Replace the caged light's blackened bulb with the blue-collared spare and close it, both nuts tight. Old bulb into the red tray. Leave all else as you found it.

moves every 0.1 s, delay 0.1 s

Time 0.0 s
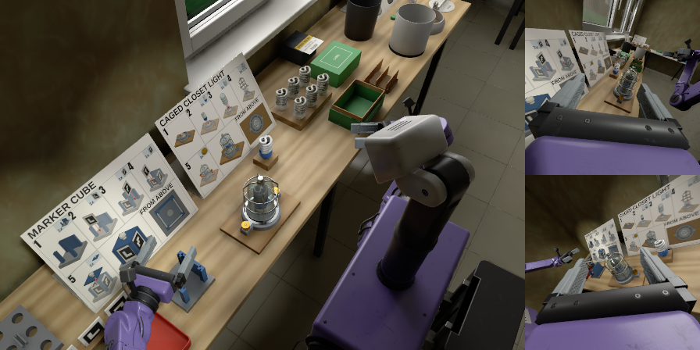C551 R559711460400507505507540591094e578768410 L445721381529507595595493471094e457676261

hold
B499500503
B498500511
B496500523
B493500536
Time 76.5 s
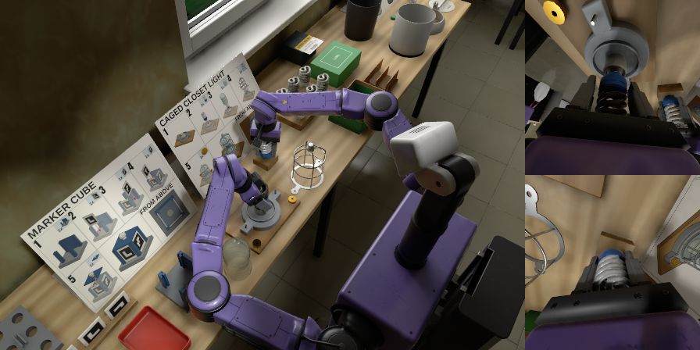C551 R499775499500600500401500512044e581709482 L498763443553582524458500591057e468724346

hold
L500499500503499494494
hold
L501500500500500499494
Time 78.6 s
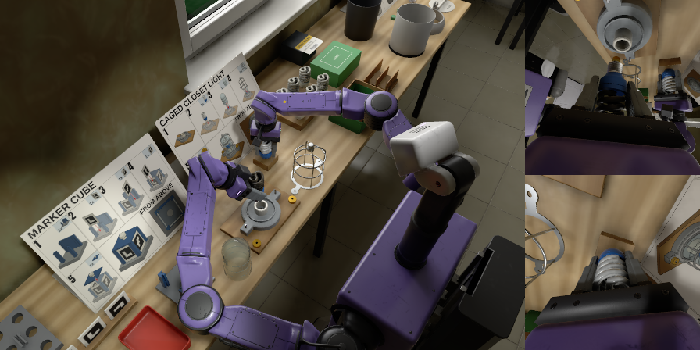C551 R499774499500600500401500511044e581709482 L493740435558577527460498592048e465716339

R500469497500498500500 L464479446497515524500
R500456492500494500500 L458490439496518530500
R500447486500489500500 L454497435496520533500
R499445477500485500500 L452500434495521535500
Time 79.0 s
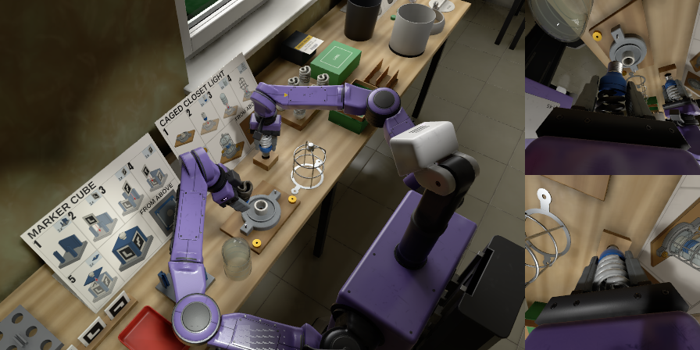C551 R499762498500600500400500507044e582703481 L480735418538591517478491597048e465705327

R499449468500482500500 L451500433495522536500
R498463457500479500500 L450500434495522537500
R497475447500476500500 L450500434495522537500e510486444
R497487437500474500500 L452503435497521536500e511497440
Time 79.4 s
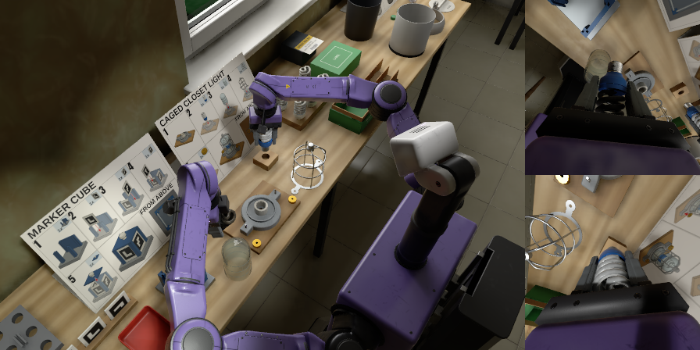C551 R499749486500600500401500485044e582696478 L465735398503600509504491600048e467698311

R496494432500473500500 L454507437498520534500
R496499429500473500500 L458513438500518531500
R496500428500473500500 L462519440503517529500
R496501429500473500500 L466526441505516526500
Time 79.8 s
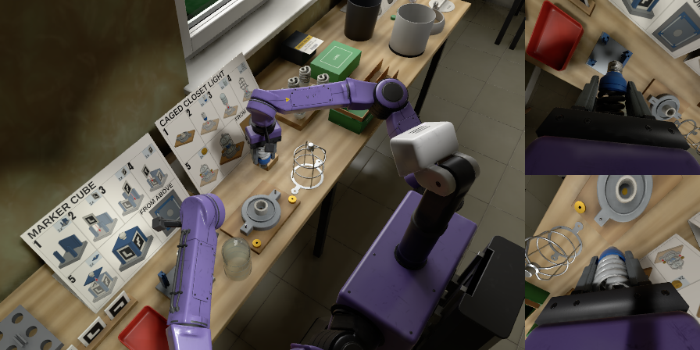C551 R497747464500600500410500457044e580693476 L451739379470595512527496596048e471702290

R496502432500474500500 L470531442507516524500
R497507443500478500500 L472534443508515522500
R498512456499483499500 L474535444509515521500
R499519474 L476534445509515521500
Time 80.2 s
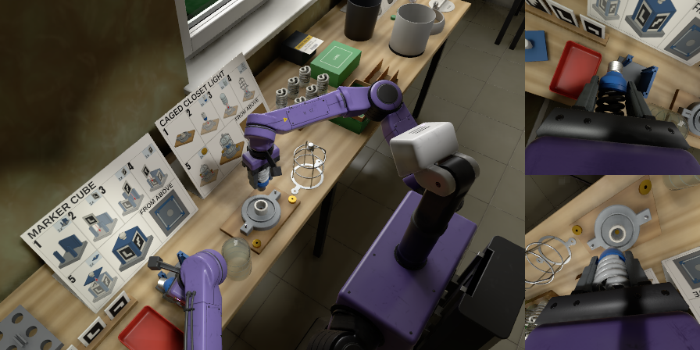C551 R496750444500600500425500434044e575692473 L440750358450581529546497589048e485720266

R500523487499495500500 L477532447508514520500
R500522496 L481527455507511518500
R500517499 L486520465506508513500
R500510500 L492512479504505508500
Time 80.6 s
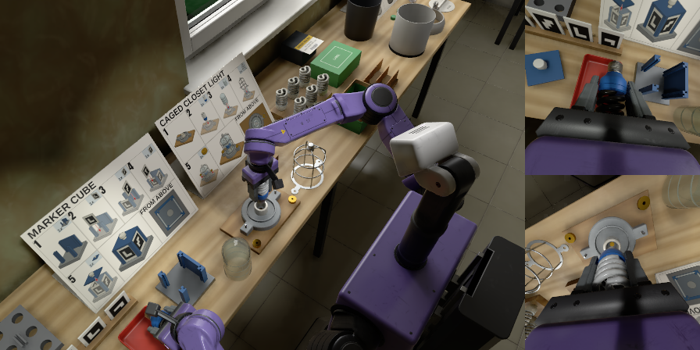C551 R496756442500600500427500432044e573695473 L434758346441570541556499583048e508737252

hold
hold
hold
hold
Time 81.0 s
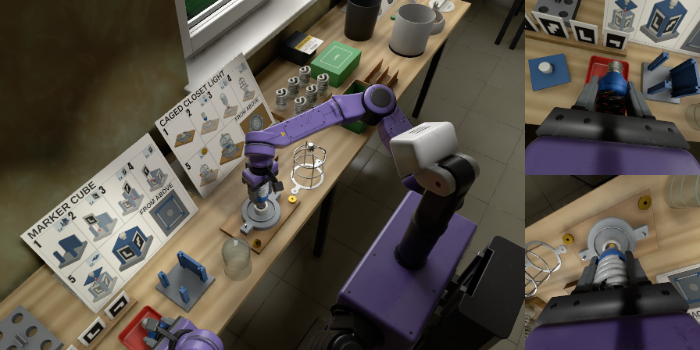C551 R495757442500600500426500432044e573696473 L433759343440567543558500582048e512739251

R501501500 L497503501
R501502501 L493508503
R501505501 L486516507
R501508501 L481523510
R501511500 L479529510
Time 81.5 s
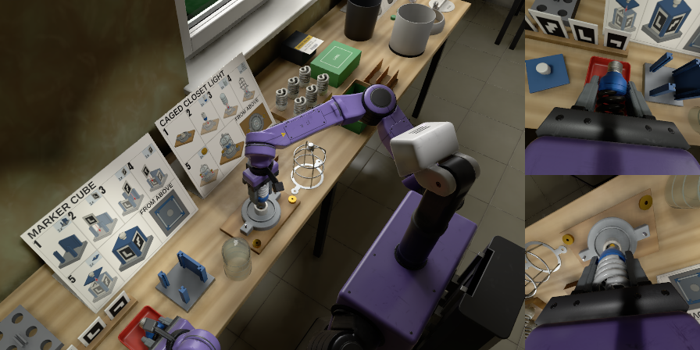C551 R496758442500600500426500432044e573696474 L430763345440567543558499582048e509738252

R500513500 L482532508499500501500
R500514500 L488534506e487492504
R500514500 L493534503
R501511500 L497529501500500500500
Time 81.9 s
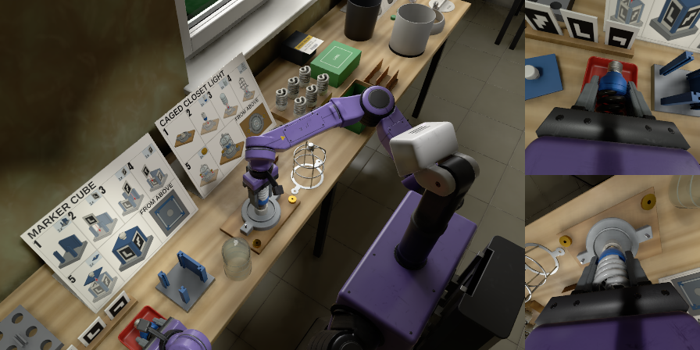C551 R496763442500600500426500432044e573698474 L425774347439567543558501582048e504736253

R501508500 L500523500
L500515500
L501509500
L501504500
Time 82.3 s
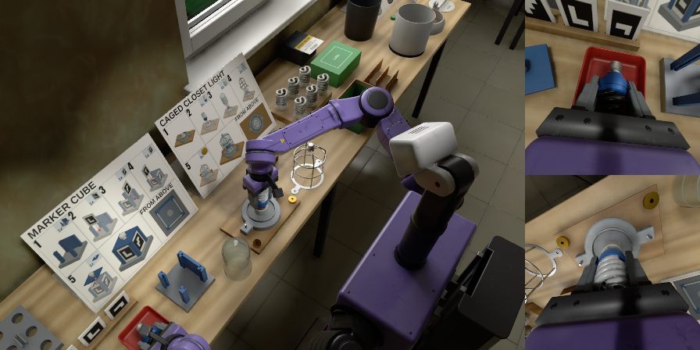C551 R496764442500600500426500432044e573699474 L424780347439567543558500582048e504736254

hold
hold
hold
R501502499499515500500 L500500500500500500510
R501502499499532500500 L500499500500500500509
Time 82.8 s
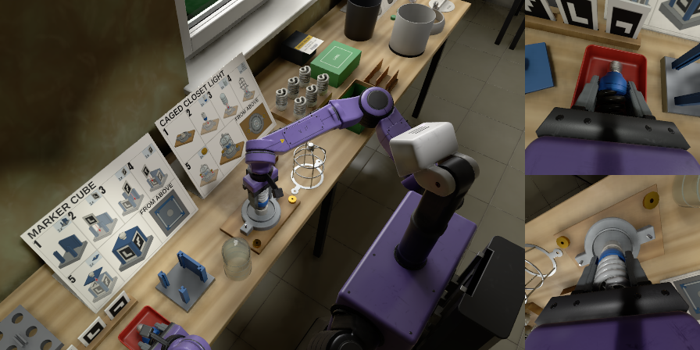C551 R496764442500600500426500432044e573699474 L424780347439567543558500582048e504736254

R501502499499551500500e500508503 L501493500
R501502499499563500500 L502485499
R501502499499570500500 L504472498
R501502499499573500500 L504460497
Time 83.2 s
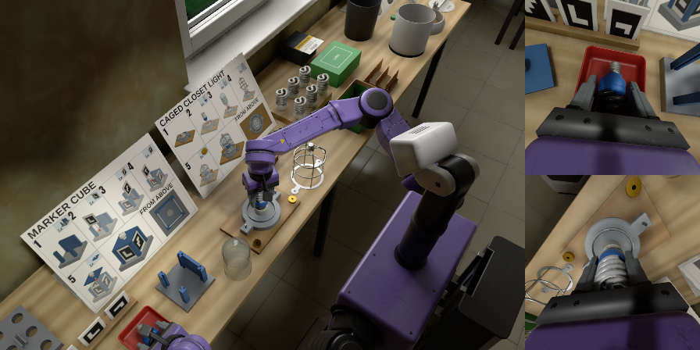C551 R496764442500600501402500478044e572701475 L425778347439567543558500582057e505736253

R501502499499574500500 L507453499500501500500
R501502499500574500500 L509452502500504500500
R501502499500574500500 L516460510501512500500
R501502499500574501500e500511504 L523469519501521501500
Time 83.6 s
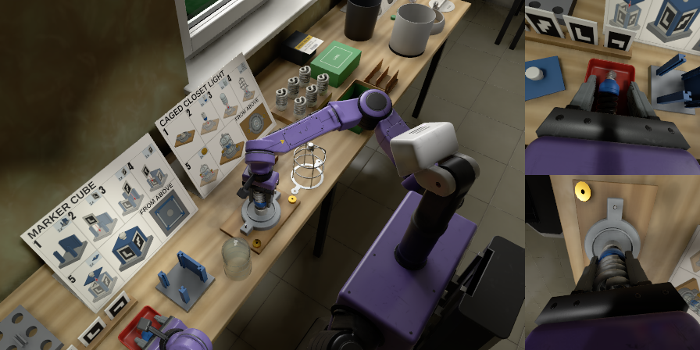C551 R496764442500600501416500554044e572702475 L427764347440567544559500580057e506736253

R500502499500574501500 L530478527502529501500
R500502499500575501500 L535483533503535502500
R500502499500575501500 L539487536503539502500
R500502499500575501500 L540489537504540502507
